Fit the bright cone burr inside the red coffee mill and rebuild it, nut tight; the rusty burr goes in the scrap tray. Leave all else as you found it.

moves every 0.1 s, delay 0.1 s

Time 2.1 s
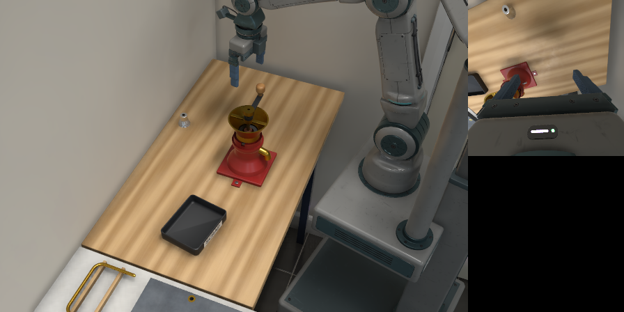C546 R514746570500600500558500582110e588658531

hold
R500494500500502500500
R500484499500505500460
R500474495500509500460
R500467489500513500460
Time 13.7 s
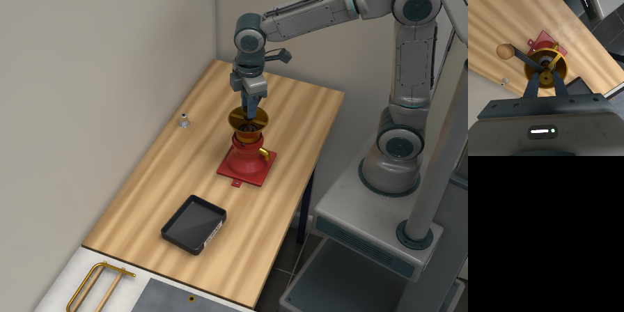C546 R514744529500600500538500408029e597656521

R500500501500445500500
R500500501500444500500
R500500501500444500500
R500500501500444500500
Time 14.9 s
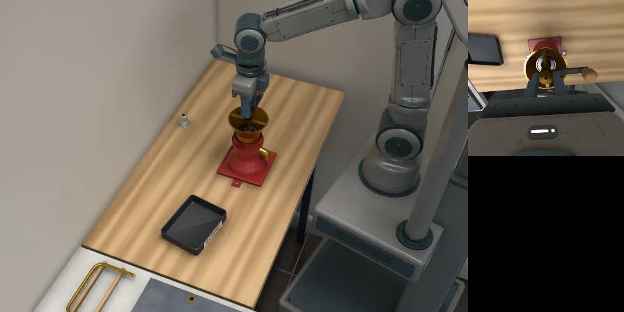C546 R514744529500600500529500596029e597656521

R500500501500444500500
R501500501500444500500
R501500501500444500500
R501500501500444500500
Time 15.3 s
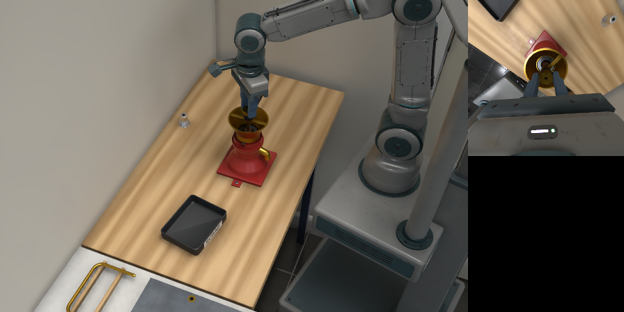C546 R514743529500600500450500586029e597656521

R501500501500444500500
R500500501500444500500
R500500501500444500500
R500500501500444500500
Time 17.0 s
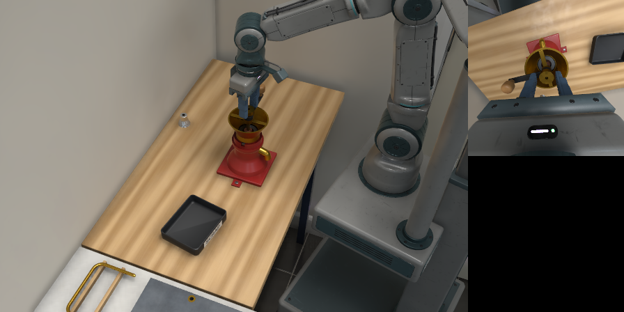C546 R514743529500600500446500416039e597656521

R501500500500534500500
R500500500500550500500
R500500500500555500500
R500500500500556500500
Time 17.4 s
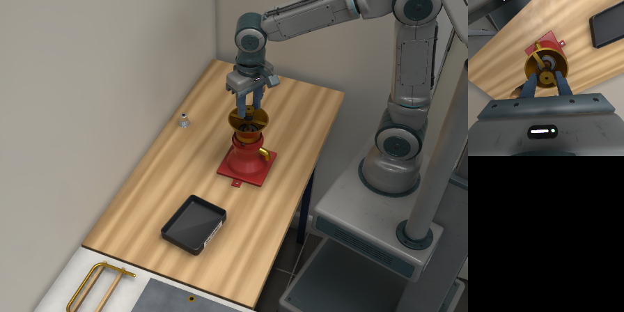C546 R515743529500600500416500446039e597656521

R500500500500556500500
R500500500500556500500
R500500500500556500500
R500500500500556500500
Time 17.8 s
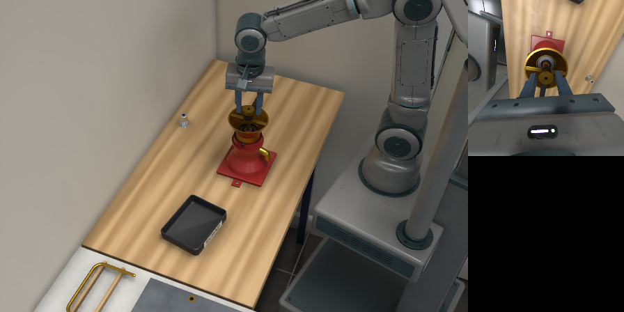C546 R515744529500600500403500525039e597656521

R500500500500556500500
R500500500500555500500
R500500500500555500500
R500500500500556500500
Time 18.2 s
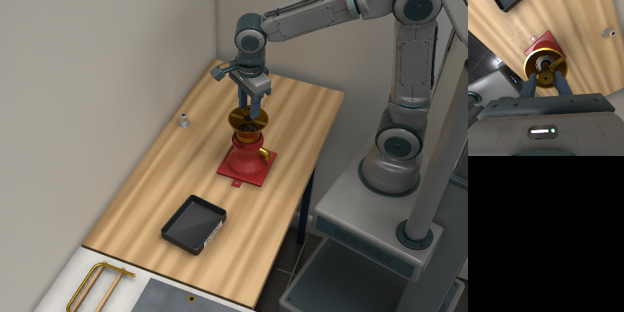C546 R515744529500600500452500588039e597656521

R500500500499556500500
R500499500499556500500
R500499501500556500500
R500500500500556500500
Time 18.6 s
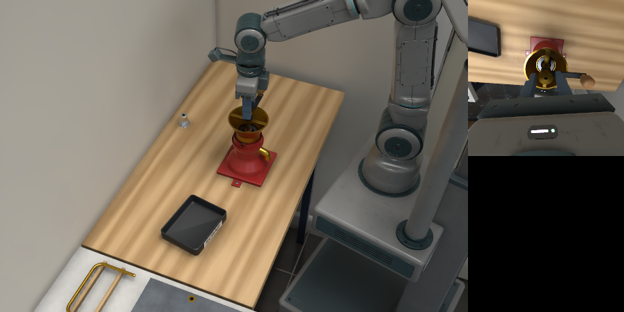C546 R515743529500600500532500595039e597656521

R500500500500556500500
R500500500500556500500
R500500500500555500500
R500500500500555500500
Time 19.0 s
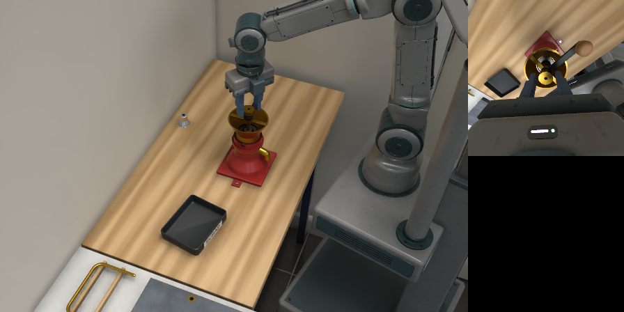C546 R515743529500600500591500541039e597656521

R500500500500556500500
R500500500500556500500
R500500500500556501500
R500500500500556501500
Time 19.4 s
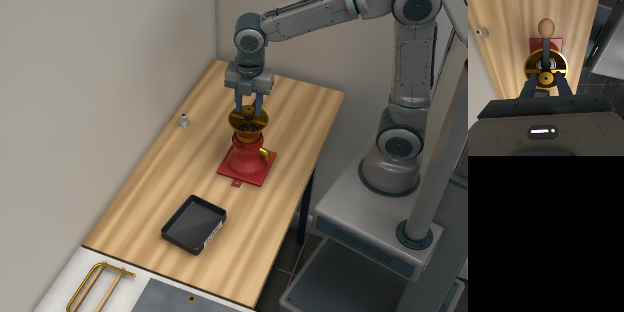C546 R514743529500600500592500461039e597656521

R501500500500556500500
R501500500500543500500
R500500500500521500500
R500500500500506500500
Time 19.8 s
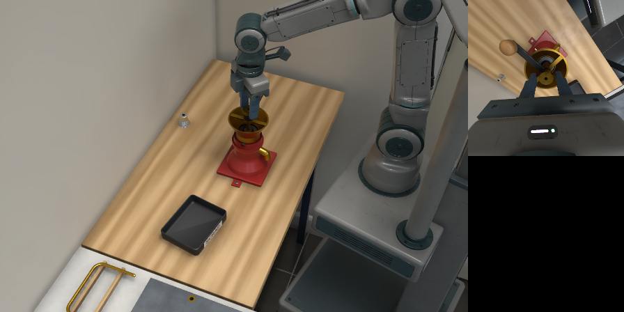C546 R515744529500600500540500408039e597656521

hold
R500500500500500500461
hold
hold
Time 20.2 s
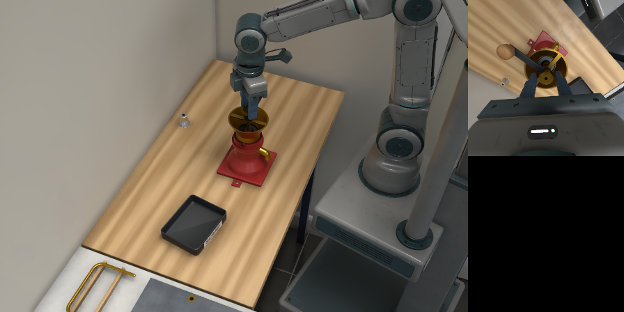C546 R515744529500600500535500406029e597656521

hold
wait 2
R500499501500477500500
R500499501500454500500
R500499500500445500500
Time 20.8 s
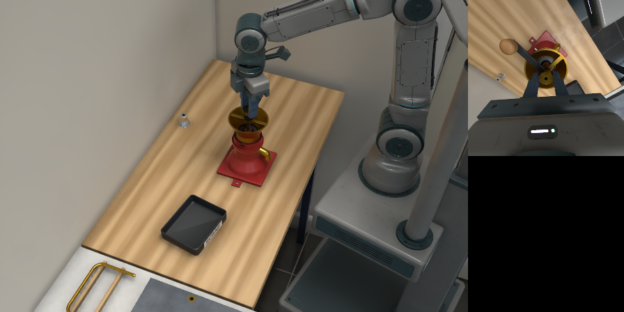C546 R515744529500600500555500417029e597656521

R500499500500444500500
R500499500500444500500
R500499500500444500500
R500499500500444500500
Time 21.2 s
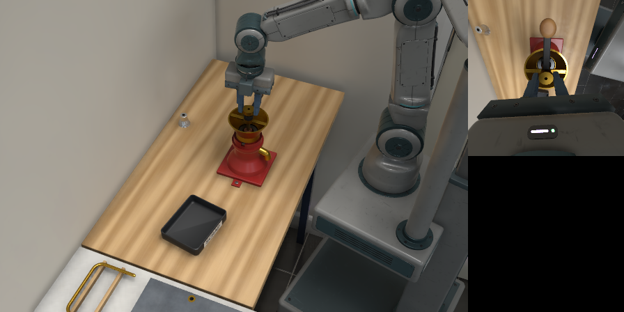C546 R515744529500600500599500483029e597656521

R500499500500444500500
R501499500500444500500
R501499500500444500500
R501499500500444500500
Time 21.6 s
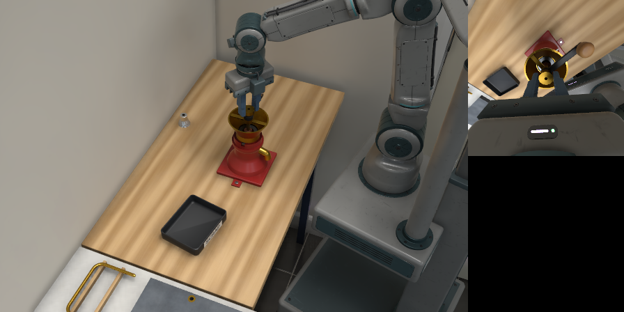C546 R514743529500600500579500561029e597656521

R501499500500444500500
R501499500500444500500
R501499501500444500500
R501499501500444500500
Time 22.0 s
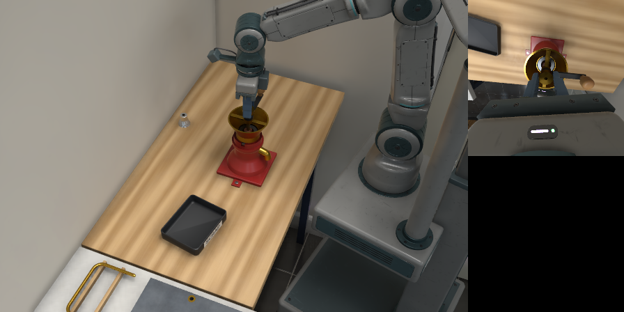C546 R514743529500600500509500600029e597656521

R501499501500445500500
R501499501500445500500
R501499501500444500500
R501499501500444500500
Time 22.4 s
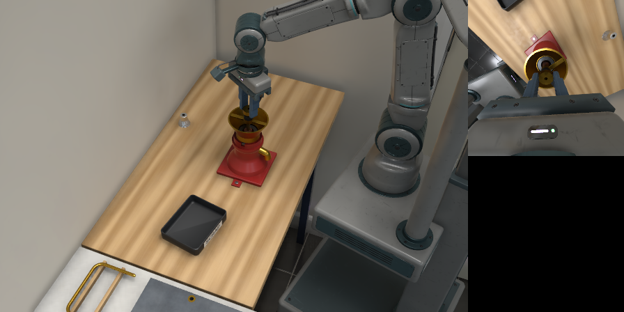C546 R514743529500600500433500574029e597656521

R501499501500444500500
R501499501500444500500
R501499501500444500500
R500499501500444500500
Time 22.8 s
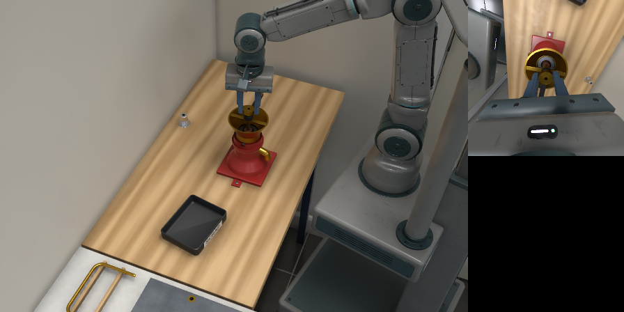C546 R514743529500600500400500501029e597656521

R500499501500444500500
R500499501500444500500
R500499501500448500500
R500499501500467500500
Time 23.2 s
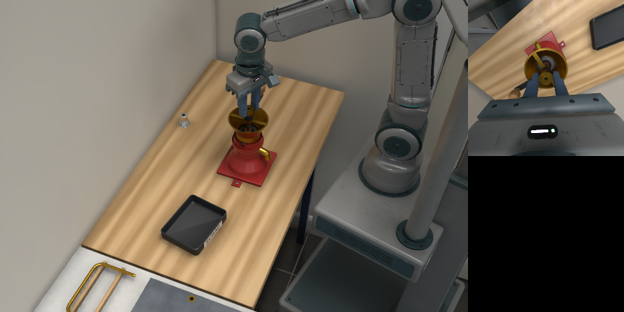C546 R515743529500600500431500428029e597656521

hold
R500499501500498500500
hold
hold
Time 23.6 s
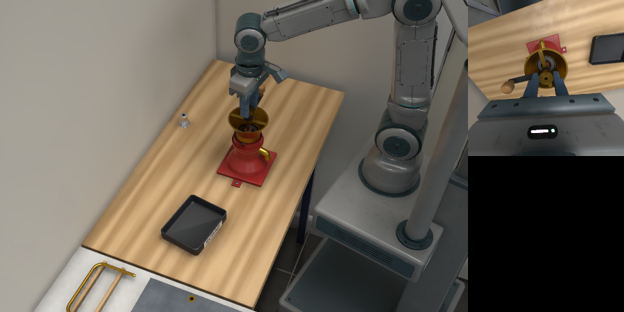C546 R515743529500600500446500416029e597656521

R500499501500501500510
hold
hold
R500500500500500500500
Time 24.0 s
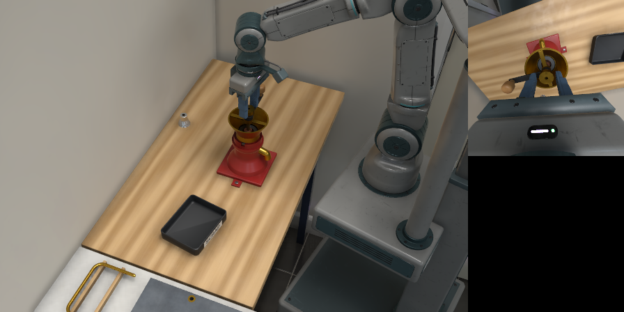C546 R515743529500600500446500416039e597656521

R500500500500504500500
R500500500500523500500
R500500500500543500500
R500500500500553500500
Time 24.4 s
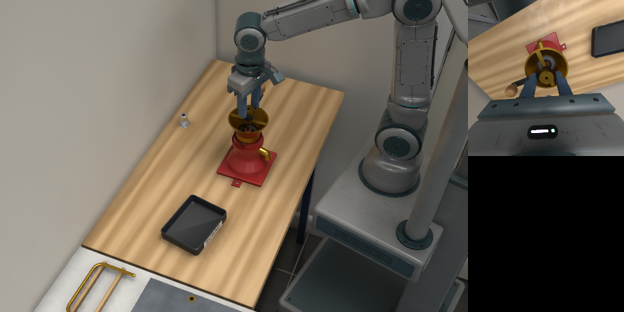C546 R515743529500600500428500430039e597656521

R500500500500556500500
R500500500500556500500
R500500500500556500500
R501500500500556500500
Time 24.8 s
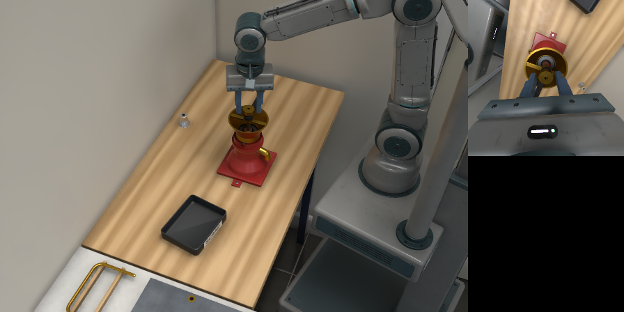C546 R514743529500600500400500504039e597656521

R501500500500556500500
R500500500500556500500
R500500500500555500500
R500500500500555500500
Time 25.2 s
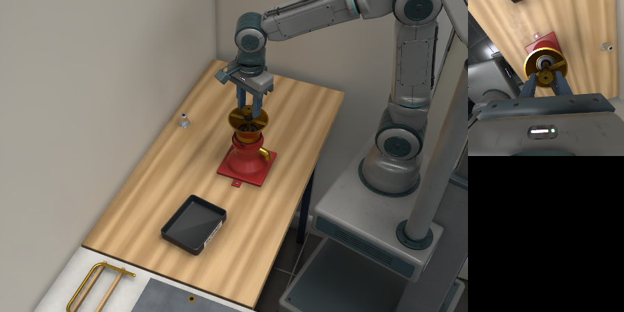C546 R515743529500600500435500576039e598656521

R500499500500556500500
R500500500500556500500
R500500500500556500500
R500500500500556500500
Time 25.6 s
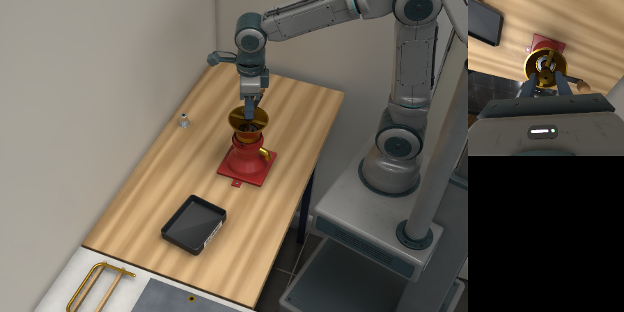C546 R515743529500600500512500599039e598656521

R500500500500556500500
R500500500499556500500
R500500500499555500500
R500500500500555500500
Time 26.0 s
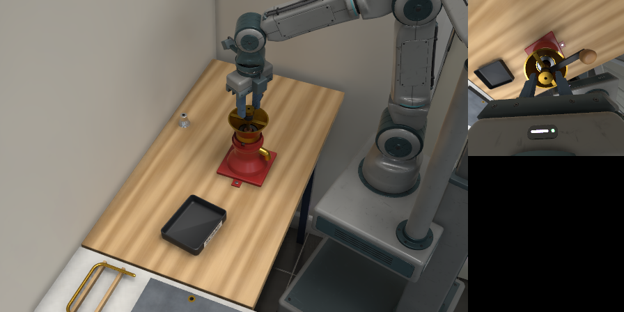C546 R515743529500600500581500559039e597656521

R500500500500556500500
R500500500500556500500
R500499500500556500500
R500499500500556500500
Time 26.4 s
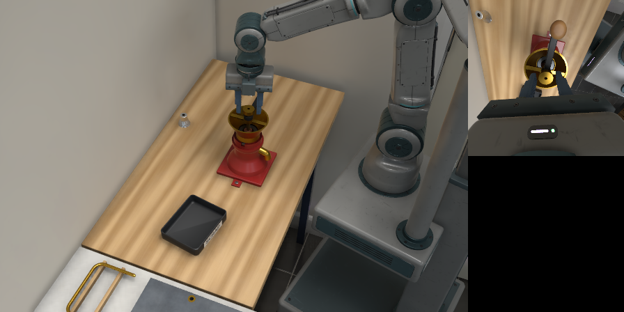C546 R515743529500600500598500481039e597656521

R500500501500556500500
R500500500500556500500
R500500500500552500500
R500500500500533500500
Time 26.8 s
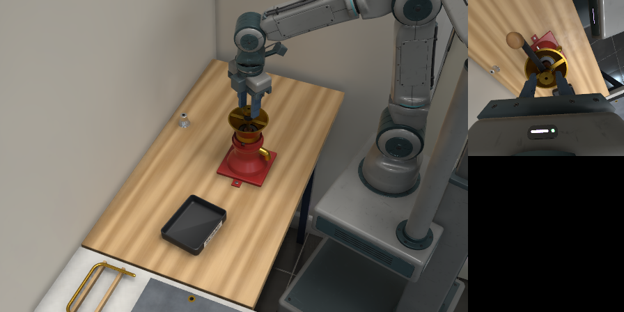C546 R515743529500600500553500415039e597656521

hold
hold
R500500500500500500461
hold
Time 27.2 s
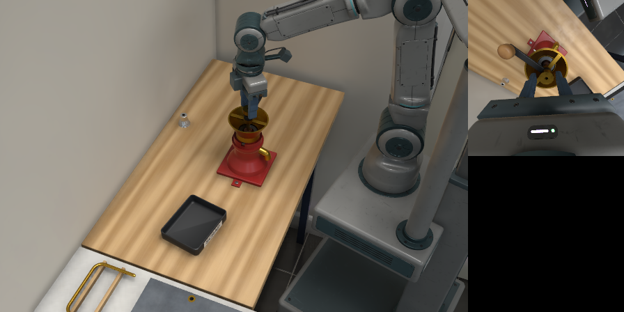C546 R514743529500600500535500406039e597656521

hold
hold
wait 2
R500500500501477500500
R500500500501454501500
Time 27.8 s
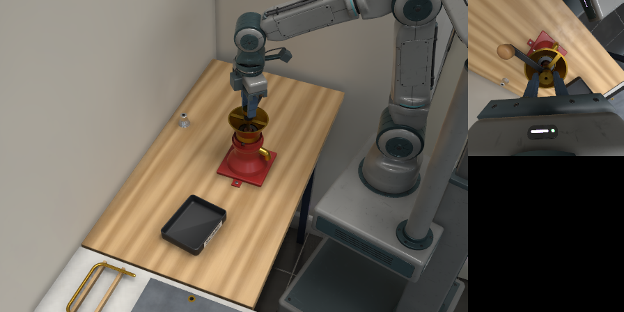C546 R515743529500600500538499408029e597656521

R500500500500445500500
R500500500500444500500
R500500500500444500500
R500500500500444500500
